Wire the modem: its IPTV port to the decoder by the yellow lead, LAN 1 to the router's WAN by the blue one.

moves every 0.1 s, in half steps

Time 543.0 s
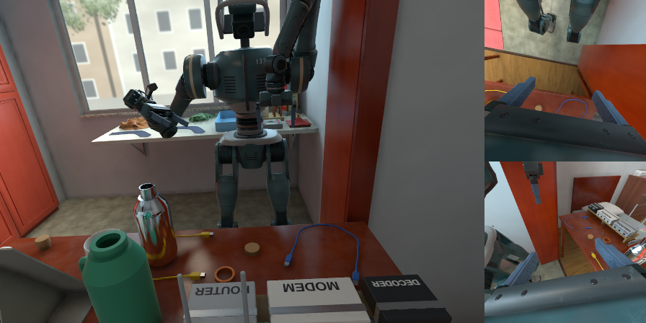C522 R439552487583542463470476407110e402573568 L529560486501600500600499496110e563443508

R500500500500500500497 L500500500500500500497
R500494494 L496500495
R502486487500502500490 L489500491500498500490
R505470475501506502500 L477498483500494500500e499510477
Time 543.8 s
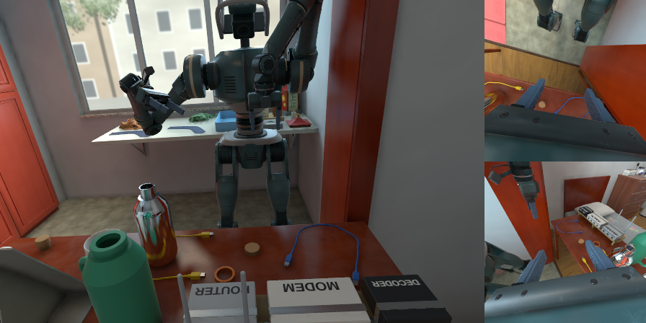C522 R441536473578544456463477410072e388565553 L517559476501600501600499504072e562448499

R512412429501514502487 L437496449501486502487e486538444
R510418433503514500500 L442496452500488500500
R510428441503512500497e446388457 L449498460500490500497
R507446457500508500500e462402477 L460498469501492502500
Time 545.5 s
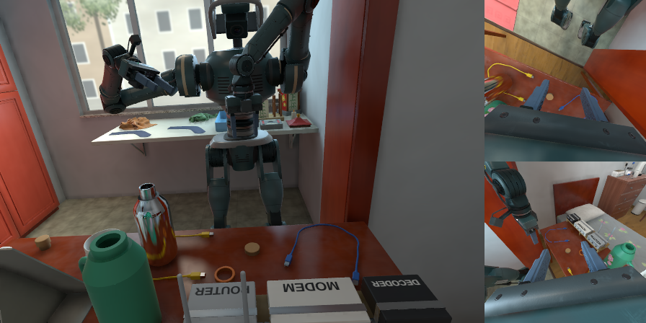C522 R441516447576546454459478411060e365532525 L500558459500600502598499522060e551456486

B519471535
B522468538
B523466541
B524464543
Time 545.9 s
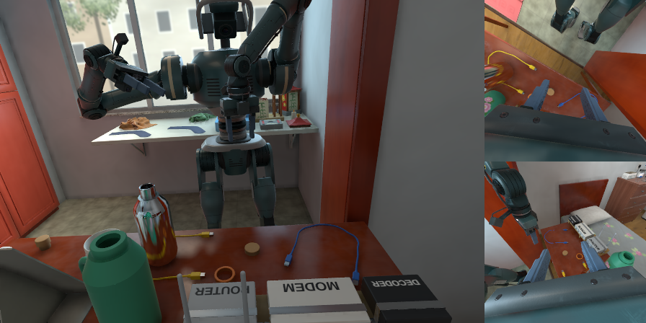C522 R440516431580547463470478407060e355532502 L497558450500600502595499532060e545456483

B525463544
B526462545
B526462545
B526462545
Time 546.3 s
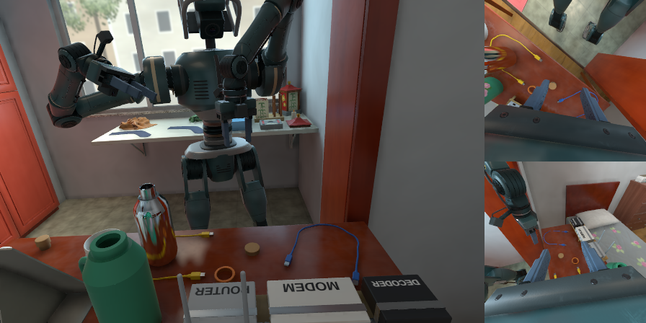C522 R440516414585547474482478404060e347532473 L494558440500600502590499545060e538456479

B525463544
B524465542
B522467540
B520469536
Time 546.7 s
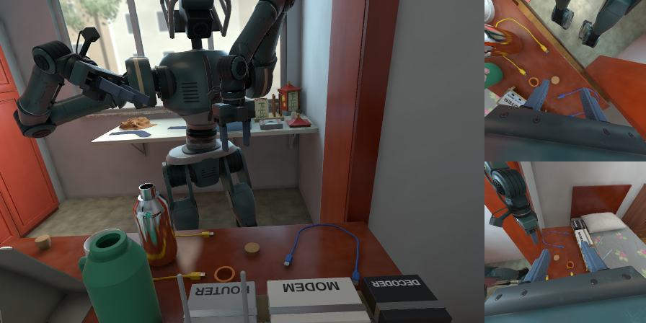C522 R443516397587547484494478403060e343532444 L493558430499600502583499555060e532456474

B518472533
B516476528
B514480524
B511484519
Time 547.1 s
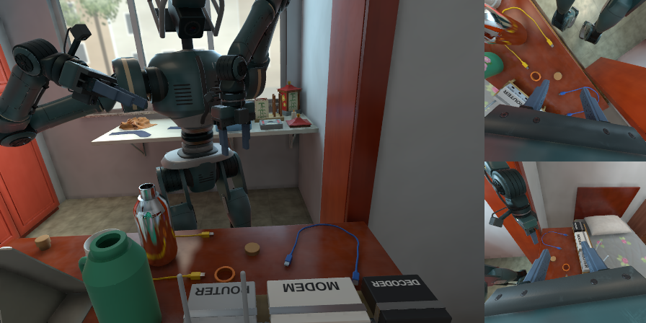C522 R446516387588547491502478402060e343532424 L493558423499600502579499561060e528456470

B508488514
B504492509
hold
hold
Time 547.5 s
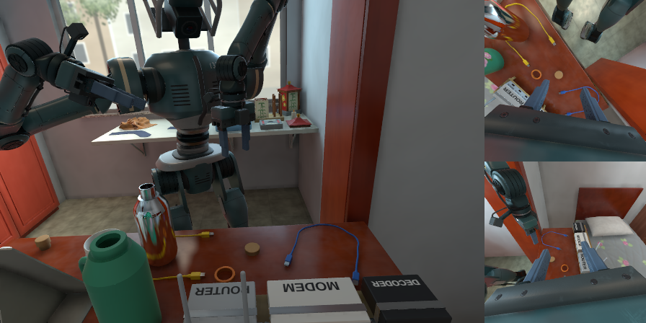C522 R446516384588546493504478402060e343532417 L493558422499600502577499563060e526456468

hold
hold
hold
hold
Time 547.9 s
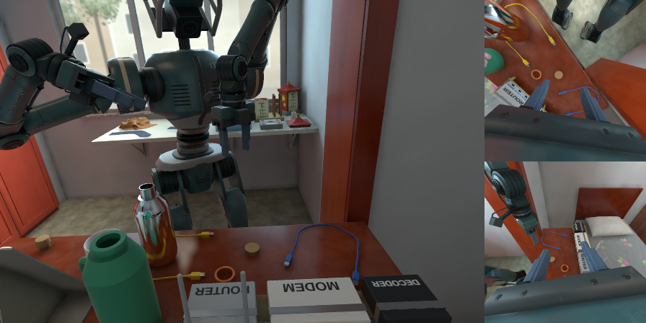C522 R447516384588546493504478402060e343532418 L493558422499600502578499563060e526456468

R500506500e500506500 L500506500e500508500
R500518500e500518500 L500518500e500518500
R500532500e500532500 L500532500e500532500
R500542500e500542500 L500542500e500540500
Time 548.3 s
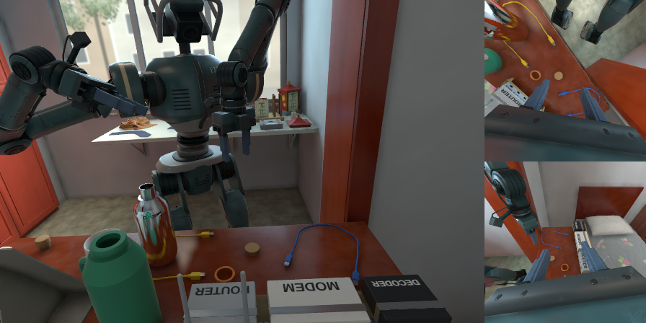C522 R447521384588547493504478402060e343536417 L493563422499600502578499563060e526459468

R500550500e501552502 L500550500e500546497
R500552500e501554502 L500552500e499548496
R500550500e501552502 L500552500e499548496
R500546500e500546500 L500546500e500544500
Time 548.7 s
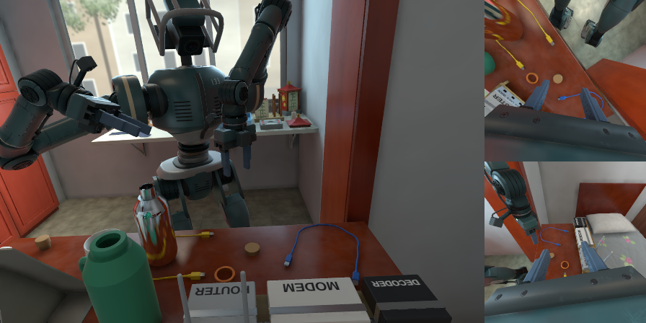C522 R447531384588546493504478402060e343547418 L493573422499600502578499563060e526469467

R500544500e500542500 L500544500e500544500
R500544500e500542500 L500542500e500544500
R500544500e500544500 L500544500e500544500
R500544500e500544500 L500544500e500544500
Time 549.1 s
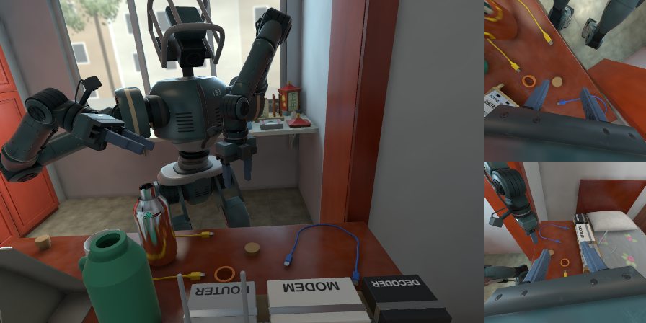C522 R447541384588546493504478402060e343556418 L493583422499600502578499563060e526479467

R500544500e500544500 L500544500e500544500
R500542500e500542500 L500542500e501542502
R500540500e500540500 L500540500e501542502
R500540500e500540500 L500540500e500542500
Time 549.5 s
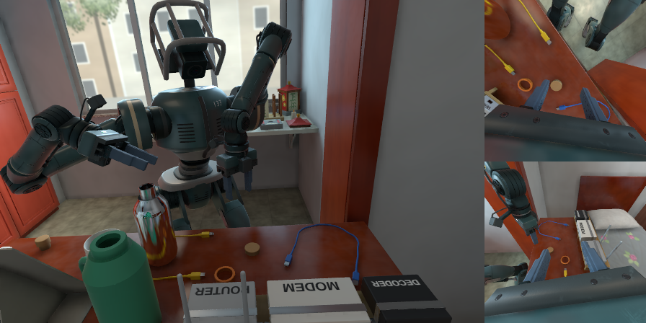C522 R447550384588546493504478402060e343565418 L493592422499600502578499563060e526488467

R500542500e500540500 L500540500e500542500
R500542500e500542500 L500542500e500542500
R500540500e500540500 L500540500e500542500
R500534500e499534498 L500536500e500540503
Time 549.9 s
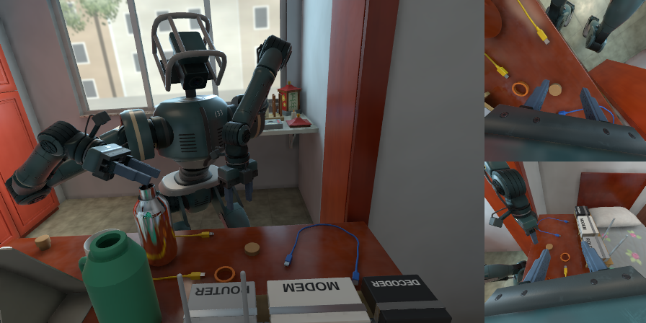C522 R447558384588546493504478402060e343574418 L493600422499600502578499563060e526496467

R500526500e497524497 L500526500e501534507
L500512500
R500504500
hold
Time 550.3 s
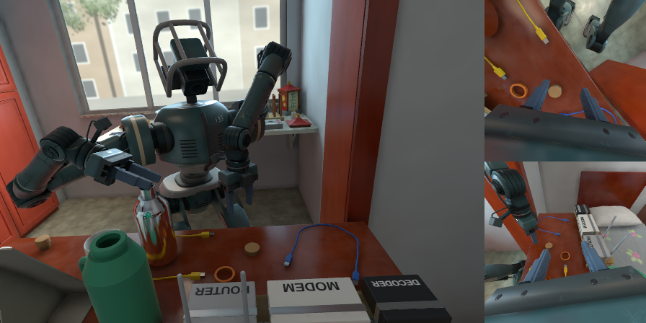C522 R447560384588546493504478402060e343577417 L493602422499600502577499563060e526501468

hold
hold
R513500497500496500500 L509502492501494502500
R523500490502494499500 L517502486503488503500
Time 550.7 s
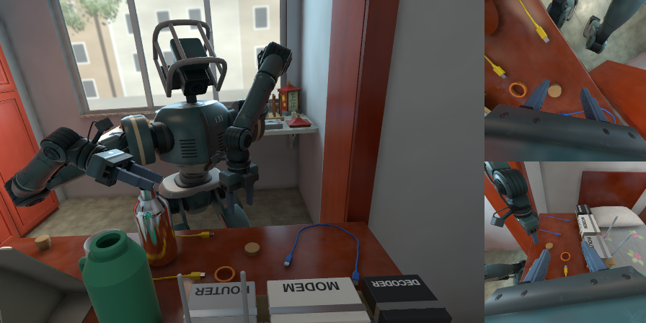C522 R448560384588546495505478403060e343575417 L494602421498600503576499565060e527501468

R531498484502494499500e504458480 L522504483503484503500
R531498484502494499500e523496469 L522504483503484503500e525518492
R531496484502494499500e540526460 L523502480504484505500e530522492
R534498484502494499500e546536458 L521502479504484505500e530522492
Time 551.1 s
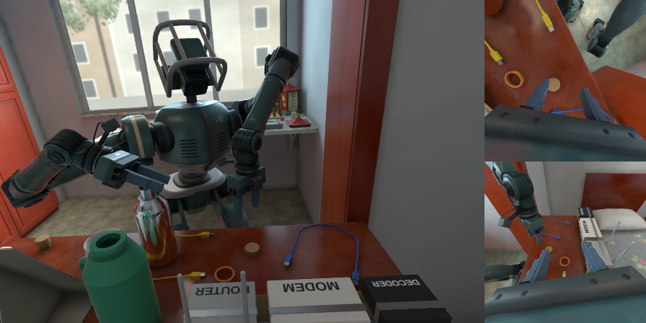C522 R454560380589545499509480402060e347573411 L499603417495600505568500574060e532504467

R535500485502494499500e550534460 L523502480503482503500e529524494
R551498477503492497500 L536502469505472506500e547538491
R575494467504492499500 L554504453506458510500e567558489
R586492468504502505500 L563506445506454510500e572566491
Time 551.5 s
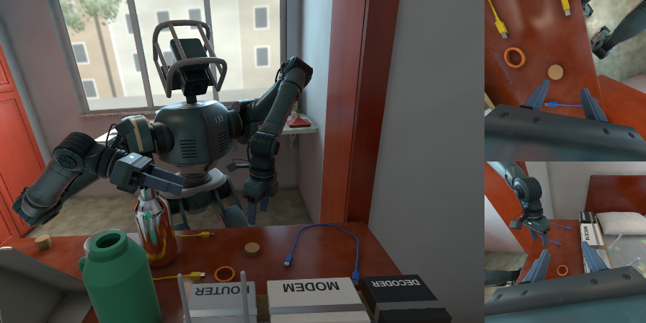C522 R466559374589545505514482403060e361580400 L507603409488599507549500587060e541512465

R576492481502516509500 L560506450505456512500e560564493
R561492497503532513500 L553504457504460510500e550558496
R552492508506546516500 L551504461502462509500e538550498
R546490513507554518500 L548502461502464506500e531546499
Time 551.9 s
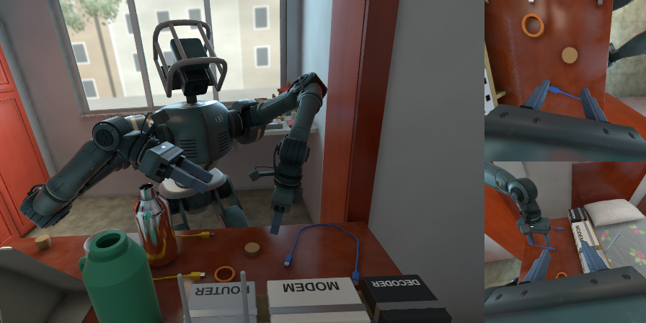C522 R479558373583554485491486401060e375576391 L518604400480598505522500598060e552525464

R542488514507554518500 L547502462501464507500e526540499
R542490514509554516500 L547504462501464507500
R543492516512554516500 L548504464500464506500
R544504517512556514500e596446480 L546504465500464506500
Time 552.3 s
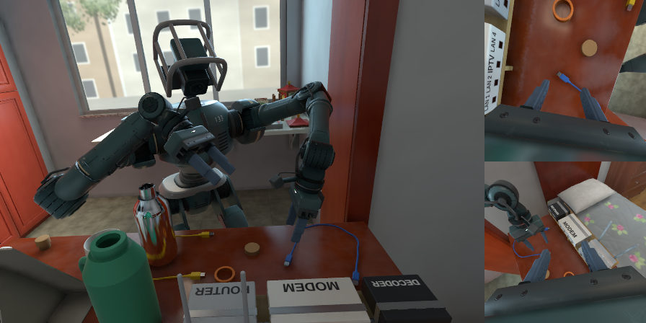C522 R488556377564565460456490411060e392565384 L528604392475597499496500600060e556531463

R543516519512556511497e597452490 L546504468498464504497
R543536519512556508500e598474497 L546504473500464503500
R544552520512554505500e595482505 L544504478500464500497e512518505
R545566522511554504500e583470510 L542508482500462500500
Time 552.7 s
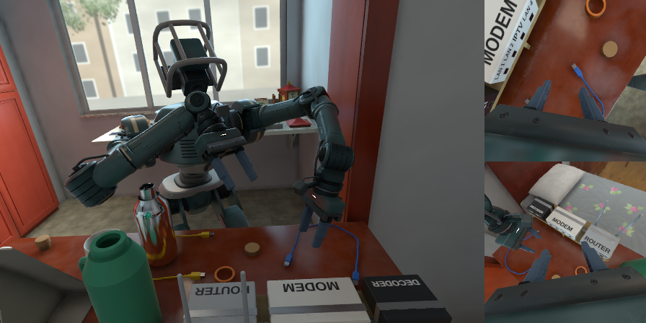C522 R498565380541573445425493435060e412558383 L537606386474596493470499595054e558535463

R545570522510554502500e577456515 L542508482499462498500
R544572523510554502493e581450523 L542506482499462498500
R544574523511554501493e584454530 L544506483502462499496
R545572524510554499500e587462536 L544506483502462499500e506514500
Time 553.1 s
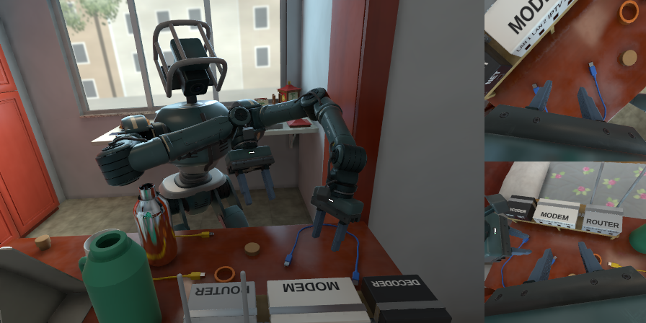C522 R507580385516577438405495468050e429549387 L546607383478596486445499583050e559536463

R544572526511554498500e588470543 L541506483500462500500e508518501
R544572526510554496500e587474552 L544506483500462500500e506514500
R544572526510556496495e587482557 L544506483500462497495e502512499
R545572527509554495500e587506560 L542506485500462497500
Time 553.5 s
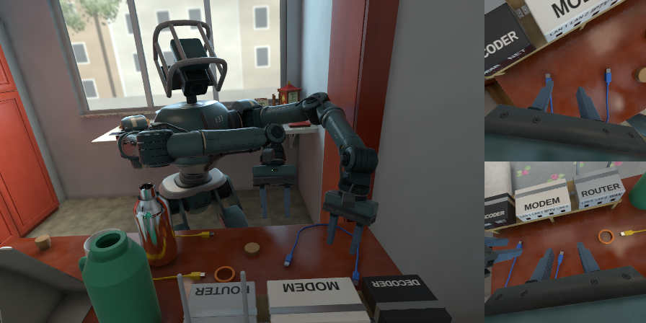C522 R516594390493581442400497508045e448544398 L555608379483597480424500565045e560540463

R546570529509554495500e581536560 L542506485500462500500
R542570524508548493500e567554553 L538514486500466500500
R534570518506540495500 L531526487502472499500e499528490
R522566507505526496500 L519536489502482499500
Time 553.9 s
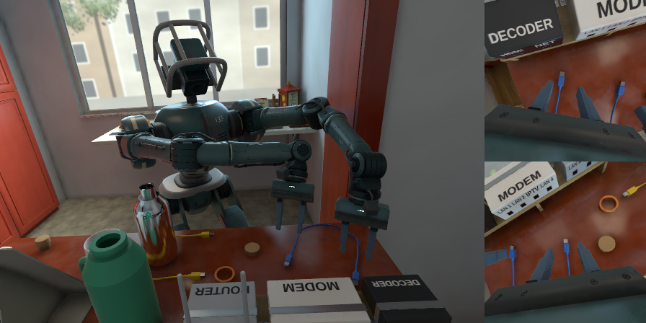C522 R524609394478584450408499539045e463553409 L562612376488597478411500546045e559543461

R510562499503514497500 L512544492500490500500
R503548495500506497500 L503540495
R500530494 L500528497500498500500
R499514498 L499514498
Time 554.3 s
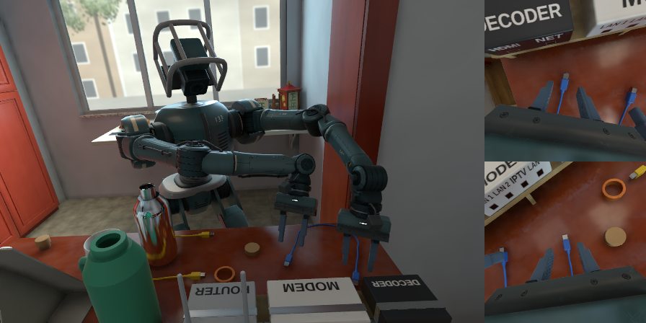C522 R525618394477584451410500543045e465559412 L563619375488597477410499543045e559549460

R499506498
hold
L500500500
hold
R497504497 L500504500
R498510494500502500496 L500510500500500500496
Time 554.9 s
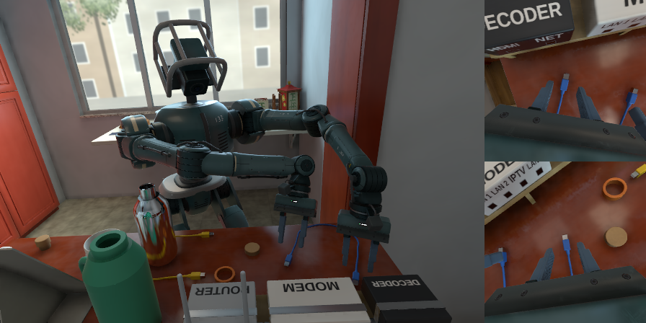C522 R525619393477584451410500543045e465559411 L563619375489597477410500543045e559549459

R496522490 L500520500
R495532488503502500492 L502528499500500497492
R494536487 L500530497
R495532488502500499497 L499528498500500500497
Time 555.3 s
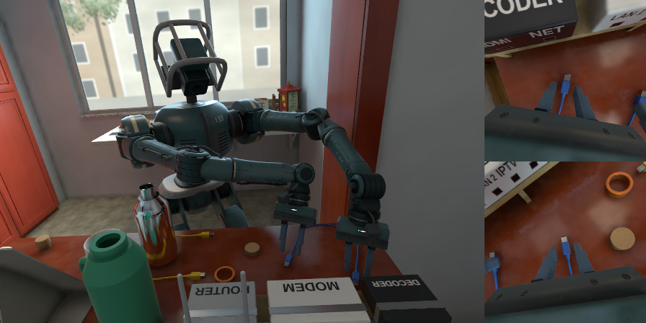C522 R524624391476585453410499544033e464563411 L563624374490597477410501543033e558552459

R496524493 L499524498
R497514497 L500516500500498500500
R499508498 L499506498
L500502500
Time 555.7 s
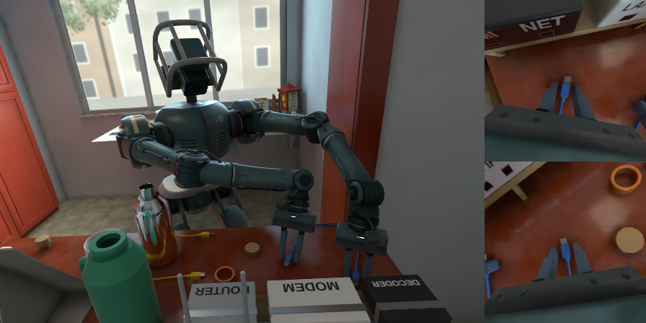C522 R523628390477585453410500544030e464564410 L563628374490597477410500543030e558554458

hold
R500500500500502500470 L500500500500500500470
L500500500
R501500502500500500500
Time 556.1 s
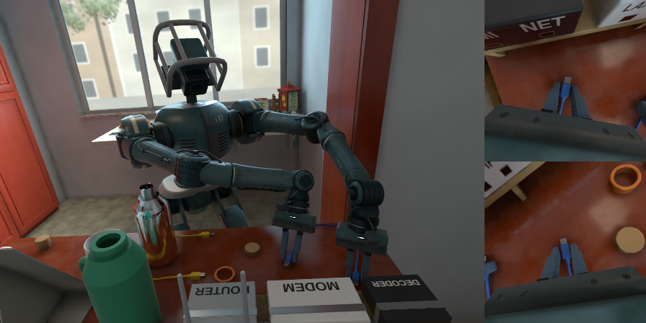C522 R523628390476585453411500545017e464565410 L563628374490597477409500543017e558554458

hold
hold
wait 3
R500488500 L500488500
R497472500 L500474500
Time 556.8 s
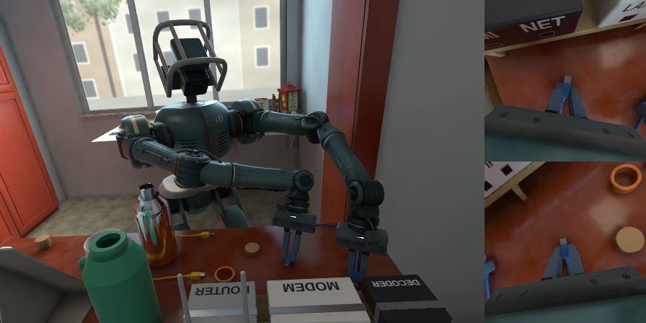C522 R523628390476585453410500544014e464564410 L563627374490597477409500543014e558554458

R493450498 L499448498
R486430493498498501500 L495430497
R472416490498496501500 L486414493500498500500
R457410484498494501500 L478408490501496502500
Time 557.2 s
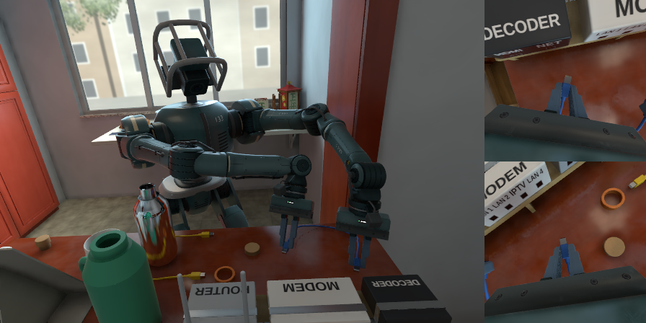C522 R520614389477585452410500543014e460556406 L562614374490597477409501542015e558547459

R442414479500490500500e440432452 L471412488500492503500
R432426474501486502500e427430452 L470424489498488501500
R419444467500482503500e411442450 L469444495500482500500
R411464461500476503500 L467462499500478500500
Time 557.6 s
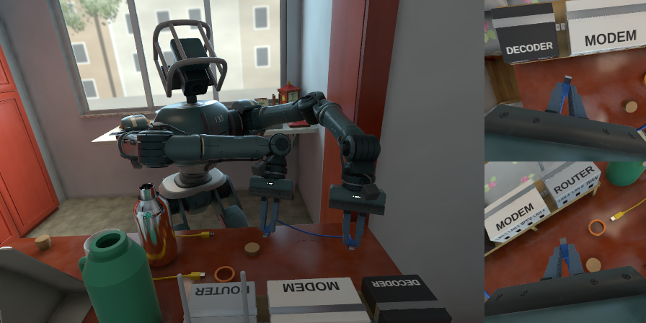C522 R507598384482584449406500534014e445543396 L556598372491597476406500534014e555538459

R404480456501472502500 L467480499500474500500
R401488453501472502500 L467488499500472500500
R401498453500474500500 L465498493501472502500
R404506454500476500500 L467506489501474502500
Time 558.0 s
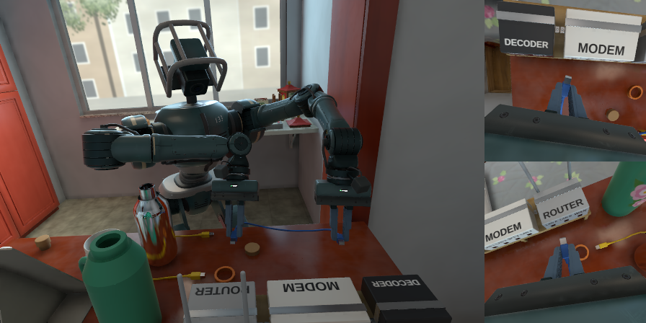C522 R486595375493584447401500514014e419539387 L549595372496597475401500515014e553532460

R419520462501480502500 L470520489500480500500
R440536470501484502500 L477534491500484500500
R464552483500490500500 L486554493500490500500
R482564492500496500500 L495566497
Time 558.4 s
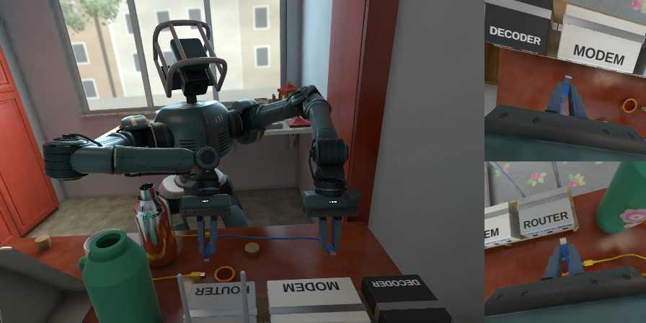C522 R473602369499585447400500502014e401544385 L544602370499597475400500503014e550534457

R496562495 L497564497
R500552494 L500552494
R502534490 L501534489
R501520489 L501520489
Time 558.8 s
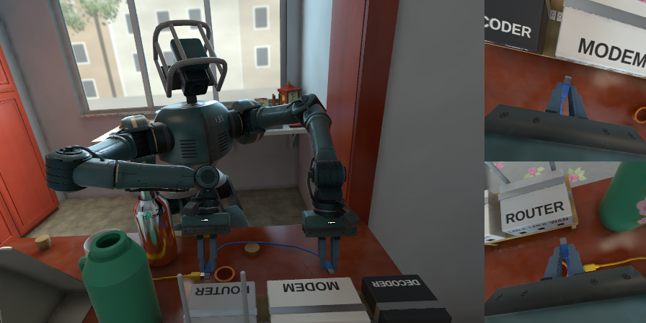C522 R472613368499585447400500502014e402549384 L544613368499597475400500502014e550540454

R501506489 L499506490
R499502493 L499502493
hold
hold
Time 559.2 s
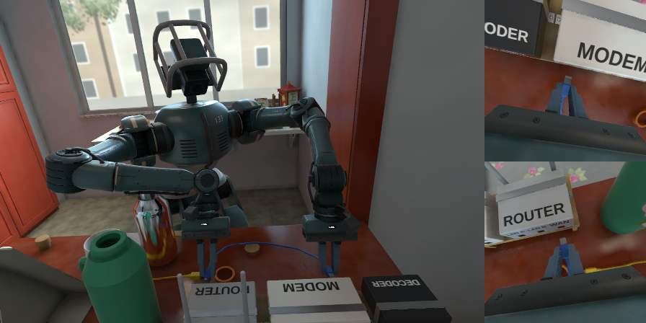C522 R472614366499585447400500502014e401550384 L543614367499597474400500502014e548542453

hold
R500498497
R499500493500502500500
R499500490
R499500490
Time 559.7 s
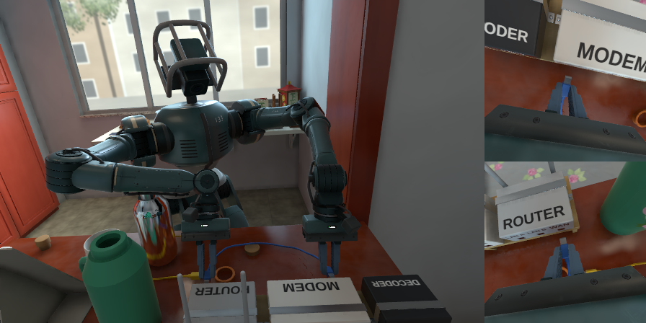C522 R472614365498585447400500503014e401550384 L543614367499597474400500503014e548542453

R501500489
R501500489
R499500487
R499500487
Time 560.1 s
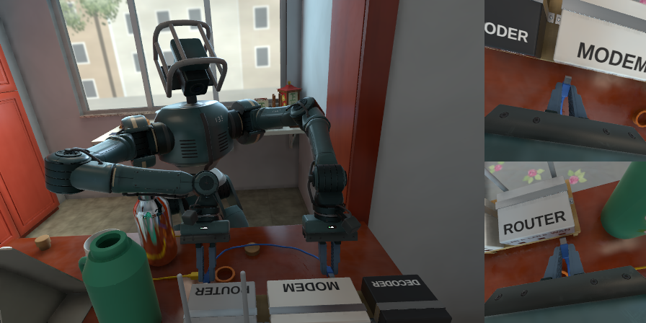C522 R472614362498585447400500503014e401550384 L543614367499597474400500503014e548542453

R499500487
R501500489
R501500489
R501500489
